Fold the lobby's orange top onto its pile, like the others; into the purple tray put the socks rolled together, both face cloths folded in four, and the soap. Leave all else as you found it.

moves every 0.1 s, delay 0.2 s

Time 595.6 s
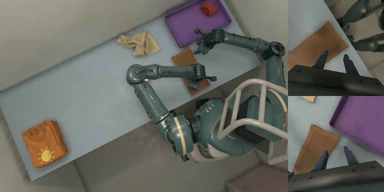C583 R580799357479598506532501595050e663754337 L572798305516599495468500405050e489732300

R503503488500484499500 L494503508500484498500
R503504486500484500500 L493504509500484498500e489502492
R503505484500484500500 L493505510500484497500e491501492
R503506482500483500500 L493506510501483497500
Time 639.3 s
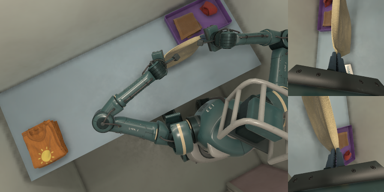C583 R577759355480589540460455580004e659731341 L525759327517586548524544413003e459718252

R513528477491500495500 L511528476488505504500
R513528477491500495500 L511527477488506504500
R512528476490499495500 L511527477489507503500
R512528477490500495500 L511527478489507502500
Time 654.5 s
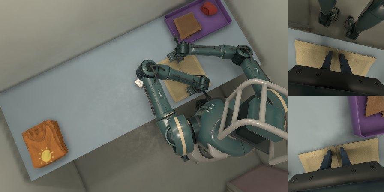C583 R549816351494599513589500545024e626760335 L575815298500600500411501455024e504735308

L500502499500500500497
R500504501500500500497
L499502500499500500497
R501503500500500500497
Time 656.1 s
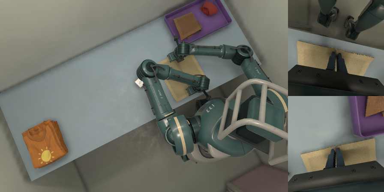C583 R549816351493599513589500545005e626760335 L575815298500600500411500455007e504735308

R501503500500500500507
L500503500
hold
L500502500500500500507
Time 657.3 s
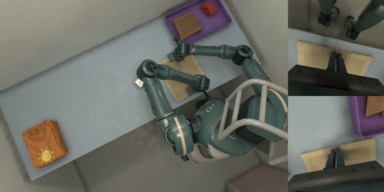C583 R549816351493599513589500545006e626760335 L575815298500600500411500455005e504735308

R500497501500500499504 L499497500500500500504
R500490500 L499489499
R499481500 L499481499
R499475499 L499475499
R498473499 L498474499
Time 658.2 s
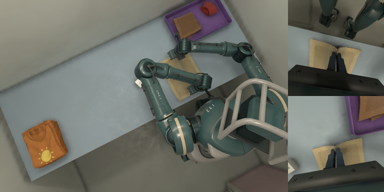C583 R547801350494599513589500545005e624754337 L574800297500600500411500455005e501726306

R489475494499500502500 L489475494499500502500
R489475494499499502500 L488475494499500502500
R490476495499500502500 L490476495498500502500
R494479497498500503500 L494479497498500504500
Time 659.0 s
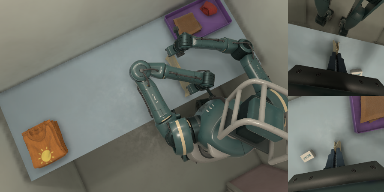C583 R541782347486598510589508545005e622747337 L567781294492600496411491455005e499715303

R516518509497500505500 L517519509498500505500e529507513
R517518509497500505500 L517518509498500505500e528508512
R517517509497500505500 L517518509498500505500
R517517509498500506500 L517517509498500505500
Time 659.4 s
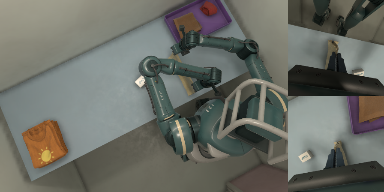C583 R548789351479598506588517544005e633754339 L574788298485599492412483456005e511718309

R516517509498500506500 L516516508497500505500
R516518508497500505500 L516517508497500505500
R516518508497500504500 L516518508498500504500
R516518509498500504500 L516518508499500504500
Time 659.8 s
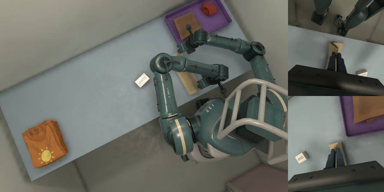C583 R555797354471596502586526544005e644760337 L582796301477597488414474457005e523723312

R516518508498500504500 L516518508498500504500
R516518508498500505500 L516518508498500505500
R515518508498501505500 L515518508498500504500
R514517508498501503500 L514517507499500503500
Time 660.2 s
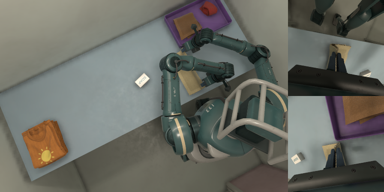C583 R562805358465594499584532543005e653765335 L589804305471594485416467458005e535730313

R512515507498500502500 L513515507499500503500
R510512505499500502500 L510511505
R507509503500500502500 L507508503500500501500
R504504502 L504504502
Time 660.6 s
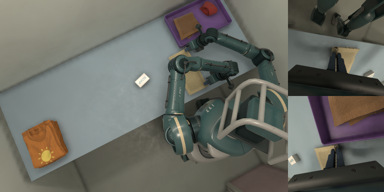C583 R568812361460592496583538541005e658769332 L595811308466592483418462458005e543735313

hold
hold
hold
hold
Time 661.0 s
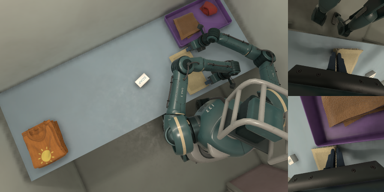C583 R570814361459591497582539541005e660769332 L596812309466592483418462458005e545736313

R500499500500500500535 L500499500499500500535
R500497500 L501498501
R501496501 L502497501500500500500
R501496501500500499500 L502496500
R501496501 L501496500
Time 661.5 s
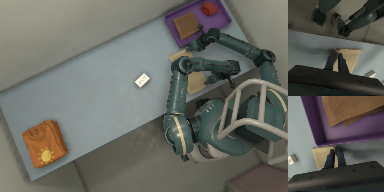C583 R570813361459591497582539541020e660769332 L596812309466592482418461459023e545736313

R501497500 L501497501500500499500
R501498500 L501498501
hold
hold
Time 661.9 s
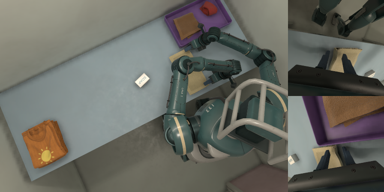C583 R570811362460592496583538541040e660768332 L597810309466593482417462459040e545735313

hold
R503488502502500499510e504491503 L497490499503499497510e492488501
R506478503504500499500e507486505 L494481497505497494500
R507480503505495499500 L491481495505493493500
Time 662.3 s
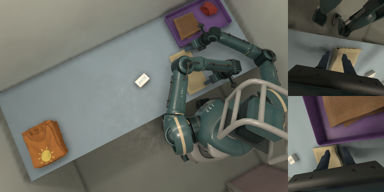C583 R571809362460592497583537542044e660767333 L597808309468593484417464458043e543733313

R507489501505489498500 L488488493504489494500
R507492501505486498500 L485491492503486494500
R507493501505485498500 L482493491502485494500
R507494501505485498500 L480494491502484494500
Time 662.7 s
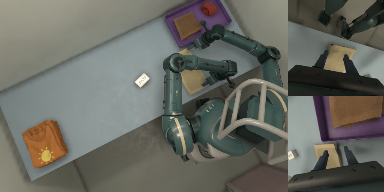C583 R574803363462593499577532555050e662762334 L592802306480597486421476443050e531728313

R506496500506485498500 L480495492502484495500
R505496500506485498500 L480495492502485495500
R506496500505485497500 L479496492502485495500e466493491
R506497500505485497500 L479497492502484495500
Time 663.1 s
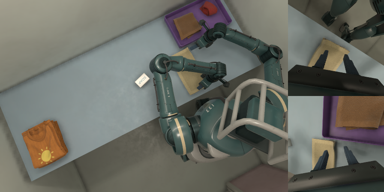C583 R577800363465594499563524574050e663760335 L583800303491599486435484426050e515726311

R505498500506485498500 L480497493502484495500
R505498499506485498500 L482498495502485494500
R505498498505485498500 L483498496502485494500
R504499498505485498500 L484498497502485495500
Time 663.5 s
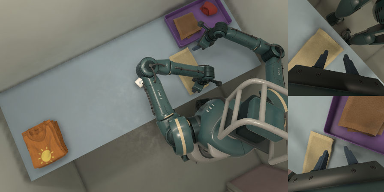C583 R579799363469595499545516588050e664758335 L574798300503599489454492412050e500724305

R504499497505485498500 L486498499502485495500
R503499497506485498500 L490499502503485495500
R503500496506485498500 L493500503503484495500
R503501494504485498500 L495501505502484496500
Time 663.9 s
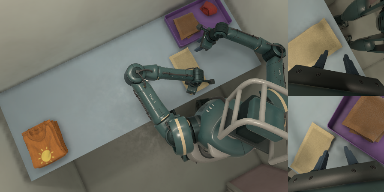C583 R581799362472596500524507597050e665756335 L568797300513599495475498403050e488725299

R503501491502484498500 L496502508501484496500
R503503486502484498500 L496504511500484496500e491501492
R502505481502484498500 L495505514500484497500e492503493
R502507476501484499500 L494507516501484497500e490508492
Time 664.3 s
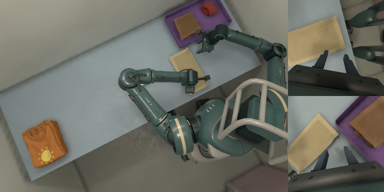C583 R582799358475597498501502600050e666756335 L566798303520598500499501400050e483726294

R502509474501484499500 L493509518501484497500e492509493
R501510470501484499500 L492511521501484497500e493507494
R500511468501484498500 L492512523501484497500
R500511469501486498500 L493512522501485497500
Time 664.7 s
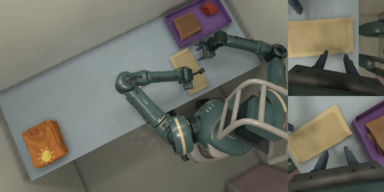C583 R583803346478597494476501597050e667758334 L563802311524597507523501403050e479729291

R500511471501487499500 L494511520501487497500
R500508477501490500500 L496509516501490498500
R500506484501493499500 L498507511500493499500
R500503492500496499500 L499504506500496499500
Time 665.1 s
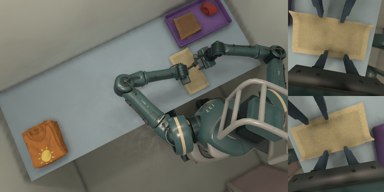C583 R583808334481598492458499591050e667760334 L561807320526596512542501409050e478733290

R500501497
hold
hold
R500504500 L500503500
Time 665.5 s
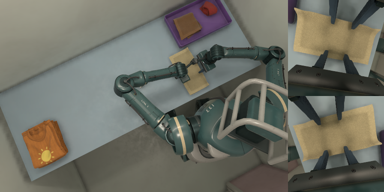C583 R583808332482598491455500589050e666761334 L560808321526596513545500411050e478734290

R500507499 L501506500
R501509498 L501508500
R501509499500500501500 L501508500
R500510499 L501508500
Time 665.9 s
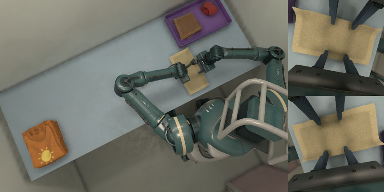C583 R583811331482598491455500589050e667762333 L561810321526596513545500411050e478736290

R500509499 L501507500
R500505499 L500504500
hold
hold
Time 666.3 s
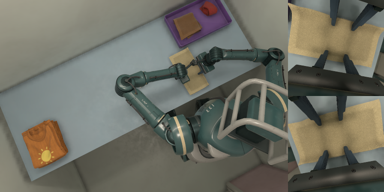C583 R583814331481598491455500589050e667764332 L561813321526596513545500411050e479737291

R500501500
L500501500
R500502500 L500502500
hold
R499502500
L500502500
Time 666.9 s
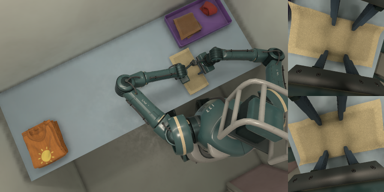C583 R583814331481598491455500589050e667764332 L561813321526596513545500411050e479737291

R500502500
hold
hold
hold
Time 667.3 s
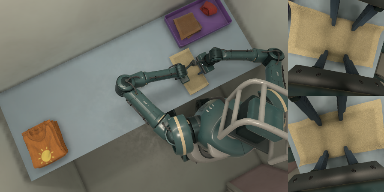C583 R583815331481598491455499589050e667764332 L561813321526596514545500411050e479738291

R499502500499501500500 L501502500
hold
R500503500499500500500 L500502500
L500503500
hold
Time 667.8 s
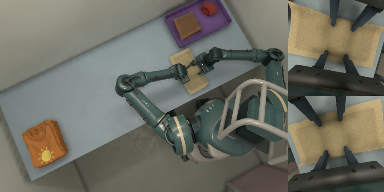C583 R583815331481598490455500590050e667764332 L561813321526596514545500411050e479738291

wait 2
R500503500500500500497 L500502500499500500497
L500503500
R500503500500500499497 L500503500500500500497
L500503500500500500497
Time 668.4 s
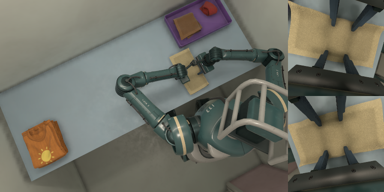C583 R583815331481598490455500590047e667764332 L561813321526596513545500411047e479738291

R500503500500500500497
L500503500499500500497
R500503500499500500497
L500503500499500500497
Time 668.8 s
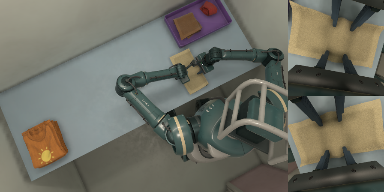C583 R583815331481598490455500590042e667764332 L561814321526596514545501411042e479738291

R500503500500500500497
L500503500500500500497
R500503500500500500497
L500503499499500500497
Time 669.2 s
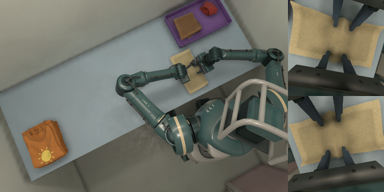C583 R583815331481598490455501590037e667764332 L561814321526596514545501411036e479738291

R500503500500500500497
L500503500500500500497
R501503500500500499497
L500504500499500500497
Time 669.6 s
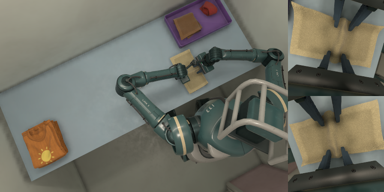C583 R582815331481598490455500590032e667764332 L561814321526596514545501411031e479738291

R500503500499500500497
L500503499499500500497
R500503500500500500497
L500503500500500500497
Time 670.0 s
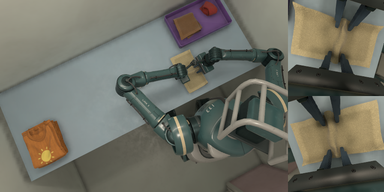C583 R582815331481598490455501589027e667764332 L561814321526596514545501411026e479738291

R501503500500500500497
L500504499499500500497
R500504500500500500497
L500503500499500500497
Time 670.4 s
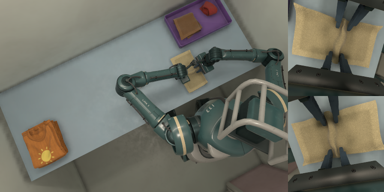C583 R582815331481598490455500589023e667764332 L561814321526596514545501411021e479738291

R501503500500500499497
L500504500500500500497
R500503500499500500497
L499503499499500500497
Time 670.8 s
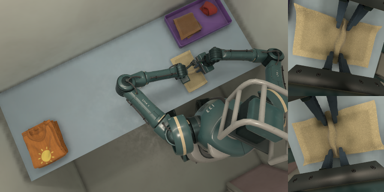C583 R583815331481598490455500589020e667764332 L561814321526596514545501411016e479738291

R500504500500500500497
L500504500499500500497
R501503500
L500503499500500500497
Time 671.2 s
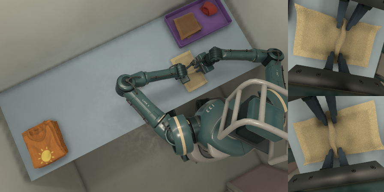C583 R582815331481598490455500589018e667764332 L561814321526596514545501410014e479738291

R500503500500500499497
hold
R500504500500500500497
L500504500
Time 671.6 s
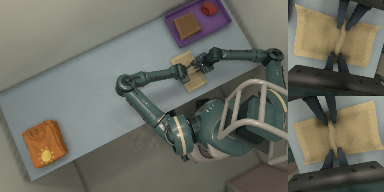C583 R582815331482598490455501589017e667764332 L561814321526596514544501410014e479738291

R501503500
hold
R500503500499500500497 L499503499
hold
R500504500500500499497 L500504500
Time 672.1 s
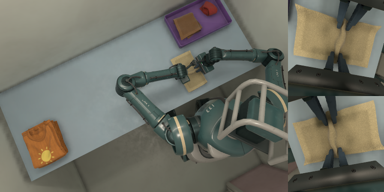C583 R582815331481598490455500589016e667764332 L561814321526596514544501410014e479738291

hold
R501503500
hold
R501504500499500500497
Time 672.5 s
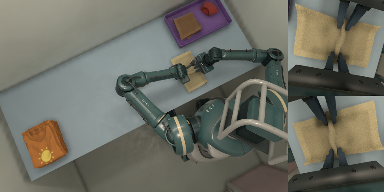C583 R582815331482598490455501589015e667764332 L561814321526596514544501410014e479738291

hold
R501503500500500500500
hold
hold
R500504500500500500493 L499503500499500500493
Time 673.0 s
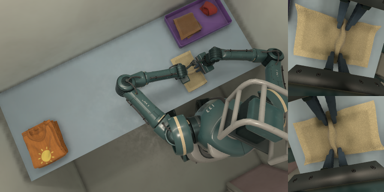C583 R582815331481598490455500589015e667764332 L561814321526596514544501410014e479738291

R500504500500500499493 L500503500499500500493
R501503500499500499495 L500503499499500500494
R501503500499500500495 L500503499499500500494
R501504500500500500495 L500503499500500500494
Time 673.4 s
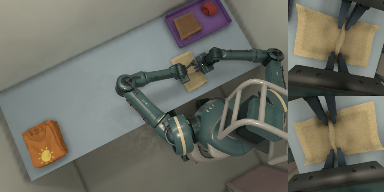C583 R582815331482598490455500589011e667764332 L561814321526596514544501410011e479738291

R501504500500500499495 L500503499500500500494
R501503499500500499495
hold
hold
